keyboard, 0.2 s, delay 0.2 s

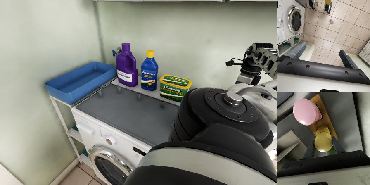R 460 369 511, 0 100 0, 70 0 71, 52. L -366 63 -60, 0 100 0, -45 0 -89, 110. Base. Head -63 34. Camera 514, 0 56 83, 100 0 0

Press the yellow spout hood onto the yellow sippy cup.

R> f4 x13
